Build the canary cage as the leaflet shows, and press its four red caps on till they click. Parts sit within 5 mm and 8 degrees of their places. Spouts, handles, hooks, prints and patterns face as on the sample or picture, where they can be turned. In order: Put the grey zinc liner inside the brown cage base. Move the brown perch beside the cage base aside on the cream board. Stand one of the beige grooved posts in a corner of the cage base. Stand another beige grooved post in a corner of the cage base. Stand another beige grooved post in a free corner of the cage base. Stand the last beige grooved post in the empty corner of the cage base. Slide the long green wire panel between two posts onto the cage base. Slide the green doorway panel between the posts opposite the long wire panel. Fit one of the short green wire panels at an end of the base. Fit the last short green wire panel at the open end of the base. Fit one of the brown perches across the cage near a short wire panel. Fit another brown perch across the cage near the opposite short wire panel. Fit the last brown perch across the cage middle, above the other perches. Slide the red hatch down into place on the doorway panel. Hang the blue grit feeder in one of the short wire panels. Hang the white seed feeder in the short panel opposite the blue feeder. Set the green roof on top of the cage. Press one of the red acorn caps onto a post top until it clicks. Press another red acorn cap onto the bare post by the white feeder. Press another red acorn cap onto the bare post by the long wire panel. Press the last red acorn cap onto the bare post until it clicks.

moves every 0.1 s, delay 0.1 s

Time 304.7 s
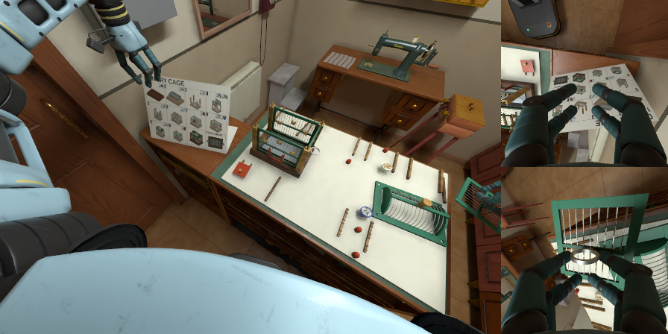C557 R687622301517592535427536442034t518476631i519526631m481513628r481489627e628550226 L424570375500600500410500543021t519518630i519481631m481482631r481519631e403532303 E514557

B513521432
B512519440
B510516450
B507512462
B504508475
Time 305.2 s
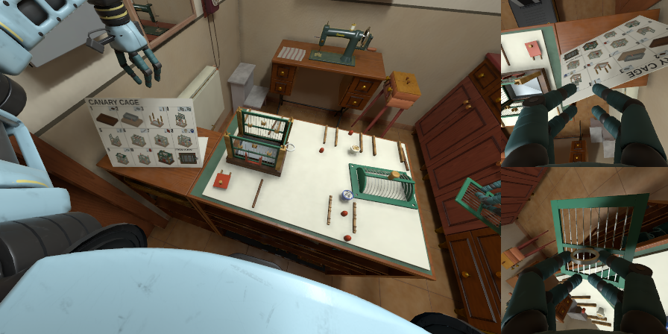C557 R687622300517592535427536442034t518476631i519526631m481513628r481489627e628550226 L424570375500600500410500543021t519518630i519481631m481482631r481519631e403532303 E514557

hold
hold
hold
hold
hold
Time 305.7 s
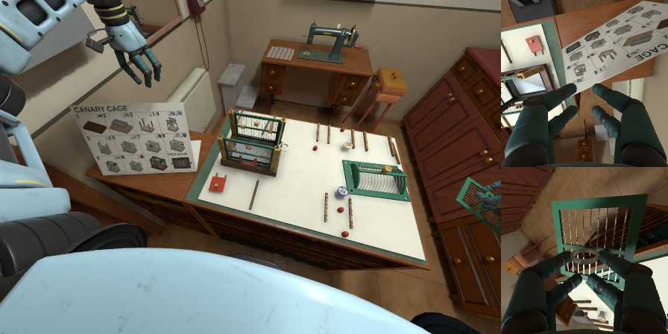C557 R687622301517592535427536442034t518476631i519526631m481513628r481489627e628550226 L424570375500600500410500543021t519518630i519481631m481482631r481519631e403532303 E514557

hold
hold
hold
hold
R488486499498505505500 L513496494501509503500
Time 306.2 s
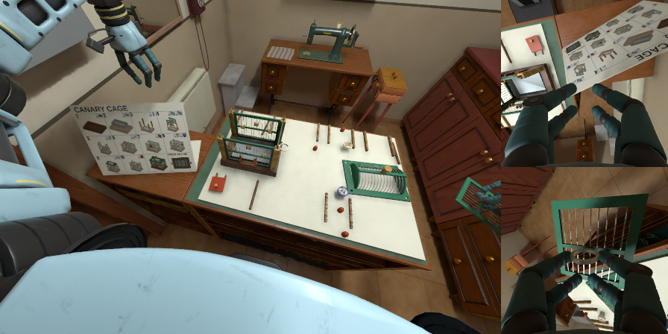C557 R687622301517592535427536442034t518476631i519526631m481513628r481489627e628550226 L424570375500600500410500543021t519518630i519481631m481482631r481519631e403532303 E514557

R476473500495511511500 L529494489502518505500
R458461501491519518500 L546497482503528508500
R444457501488525522500 L556502477503534509500
R433458502485528524500 L562507473503538509500e508495504
R427461501482529524500 L564511471503540508500e510495506
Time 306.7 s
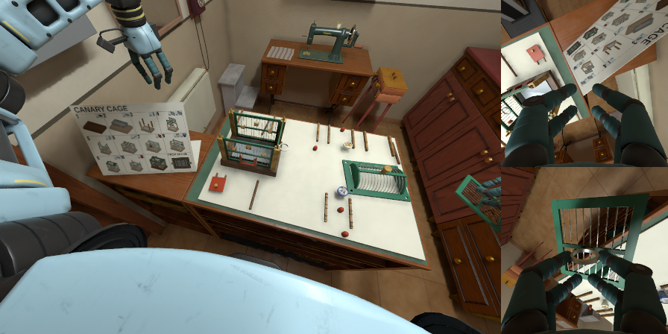C557 R676613301508596526414520454034t518476631i519526631m481513628r481489627e628548224 L436569371493600503423492564021t519518630i519481631m481482631r481519631e403531303 E514557

R422466502480530523500 L565514468503541507500e510496506
R419470501478530521500 L566515465504541505500e512496508
R417476501477530519500 L566516462504542504500e513497508
R416481501475530518500 L566516460504542502500e515497509
R414487501473530517500 L565517457504542501500e516498510
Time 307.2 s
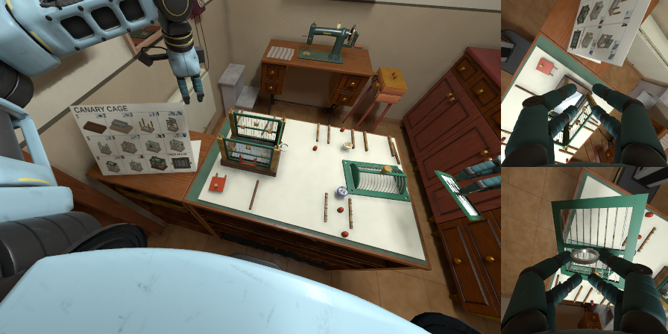C557 R646601302484599503401485492034t518476631i519526631m481512628r481489627e628544228 L462574359487598515469482594021t519518630i519481631m481482631r481519631e407529305 E514557

R413492501472529516500 L564516455504542499500e518497510
R411497501470529514500 L564516452504542498500
R411502501468528512500e491494536 L563515449504542496500
R411508501467527510500 L562514447504542494500
R411513501465527509500 L561513445504541493500
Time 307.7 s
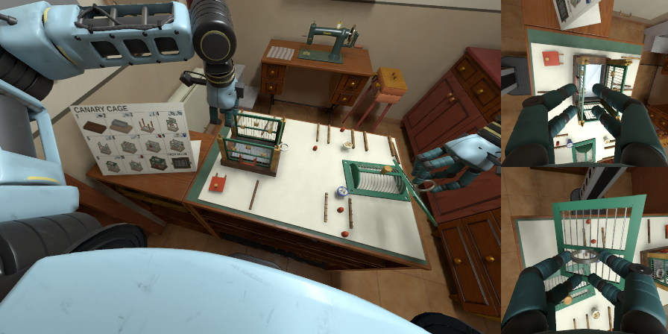C557 R612598302462590479412472539034t518476631i519526631m481512628r481489627e626541238 L488581342498597525525476594021t519518630i519481631m481482631r481519631e414528309 E514557

R412518501464526507500 L560512443504541492500
R413523501463524506500 L559511441505541490500e525502511
R417528501462522504500 L558510440505540488500e525503510
R422531501463520503500 L556508439505540486500e525503509
R437528500470516501500 L553508439505538485500e525508510
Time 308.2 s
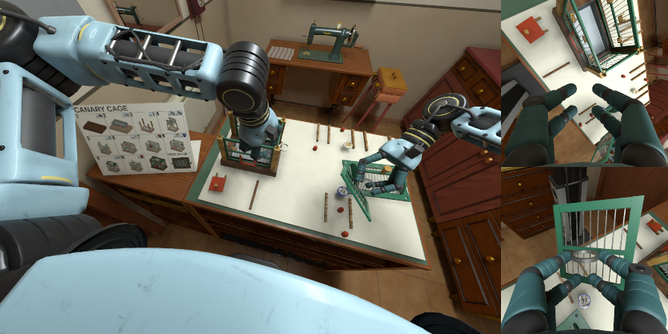C557 R578605303443570456434494575034t518476631i519526631m481512628r481489627e620543254 L512586320522594527567465566021t519518630i519481631m481482631r481519631e424528314 E514557

R453522500478511501500 L548508442505535485500
R469515499486507500500 L540508453504528487500
R480510499491504500500 L530507465503521489500
R488506499495503500500 L520506478502513492500
L513505486501508495500
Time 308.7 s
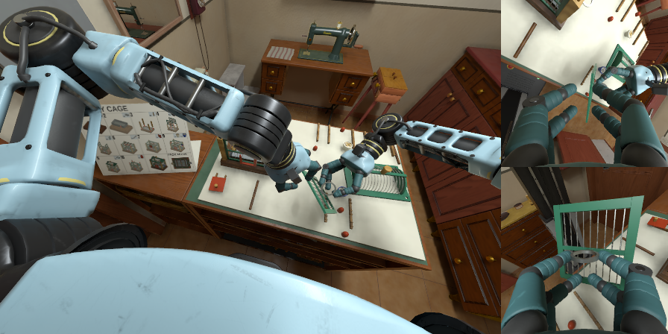C557 R560613303436554446446518582034t518476631i519526631m481512628r481489627e613550266 L531589300548586517581449530021t519518630i519481631m481482631r481519631e434531317 E514557

L507503492
R498500499 L504502495500503498500
hold
hold
hold
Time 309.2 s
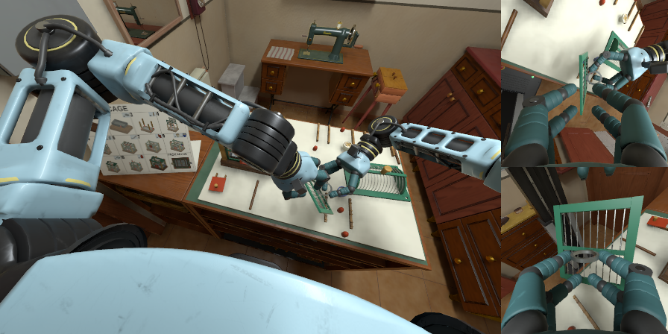C557 R559614303434552445447520582034t518476631i519526631m481512628r481489627e612551266 L535590296553584514581445523021t519518630i519481631m481482631r481519631e436533318 E514557

hold
L501507499502499497500
L503514498504498494500
L506520497505498493500
L507521497505498492500
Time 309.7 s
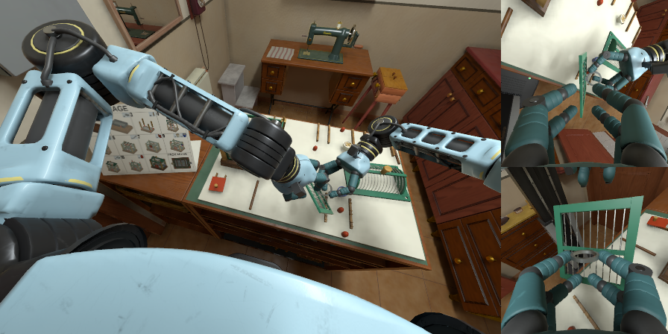C557 R559614303434552446447520583034t518476631i519526631m481512628r481489627e612551266 L536593296556581517578442522021t519518630i519481631m481482631r481519631e437534318 E514557

L509520498
L509517499t500496500i500504500m500504500r500496500
L507512500
L505508500m500504500
Lt500496500i500504500m500504500r500496500
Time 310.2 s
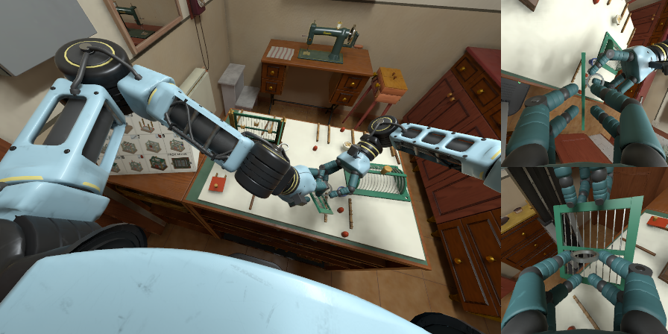C557 R559614303434552446447520583034t518476631i519526631m481512628r481489627e612551266 L539600296560578520575437521014t519515631i519484631m481484631r481516631e440540320 E514557

Li500504500m500504500r500496500
Lt500496500i500504500m500504500
Lt500496500i500504500m500504500r500496500
Li500504500m500504500r500496500
Lt500496500i500504500m500504500r500496500
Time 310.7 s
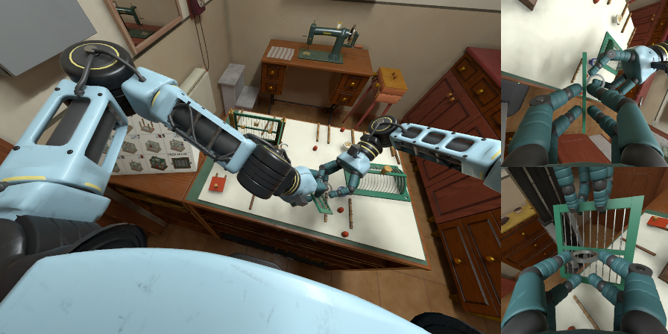C557 R559614303434552446447520583034t518476631i519526631m481512628r481489627e612551266 L540601296560577520575437521004t519510631i519489631m481490631r481511631e441541320 E514557

Lt500501500i500504500m500504500r500496500
Lt499500500i500501500m500501500r500499500
Lt500488494i500518490m500519490r500482491
Lt500476486i500533477m500534476r500467477
Lt500470478i500541463m500542462r500458463
Lt500471480i500540465m500541464r500459464
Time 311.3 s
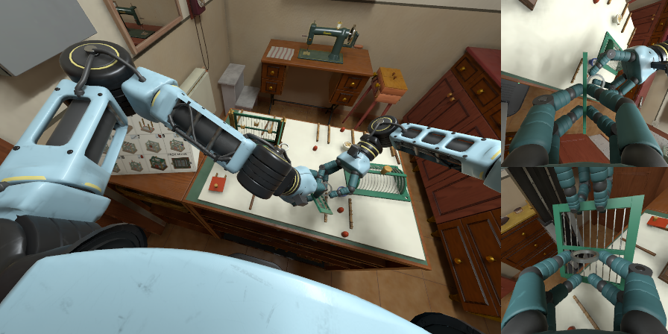C557 R559614303434552445447519582034t518476631i519526631m481512628r481489627e612551266 L540601296560577520575437521000t519507630i519493630m481493630r481508630e441541320 E514557

hold
Lr500460465
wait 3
L498498499
hold
hold
L498499499
hold
hold
R500499500t500505499i500492498
R501498501t500499500i500499500
R504496503t500498500i500502500m500502500r500498500
R507494505t500496500i500504500m500505500r500495500
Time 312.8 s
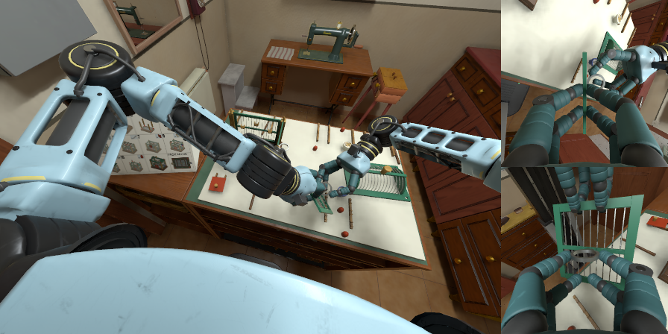C557 R559614303435552445447520582036t518475631i519527631m481513628r481489627e612550267 L540600296560577520575437521000t519507629i519493630m481493630r481507630e441541320 E514557

R512489510t500490500i500510500m500516502r500484502
R516485514i500510500m500518503r500481503
R521482517t500494500i500505500m500516503r500483503
R522481518r500489502
R516485513i500499500m500506501r500494501
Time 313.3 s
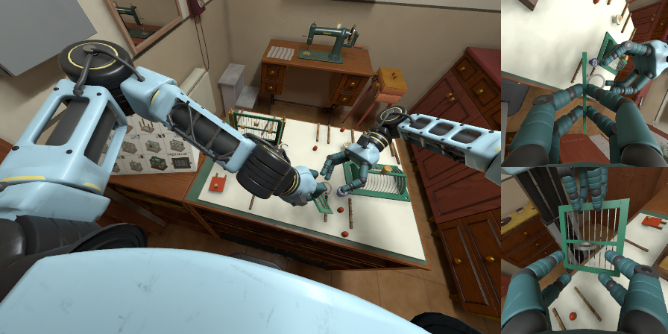C557 R565609308434552446447519583055t518465631i519536631m481530631r481470630e611550268 L540600296560577520575437521000t519507629i519493630m481493630r481507630e441541320 E514557

Lt500473482r500460464
Rm500502500r500498500
hold
hold
hold
R510488502503500496500 L494490505495493500500
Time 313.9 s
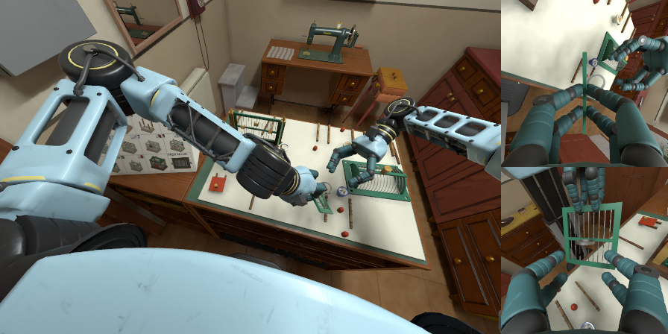C557 R569606311434552446447519583054t518465631i519535631m481534631r481466631e609549269 L540600296560577520575437521000t519507629i519493630m481493630r481507630e441541320 E514557

R524476504508500491500 L489480513489486500500
R542466508513500485500 L481468522482477501500
R555462509517501480500 L475460529477471502500
R563462510520501477500 L470455535475467502500
R568462510520501475500 L467454539475464503500
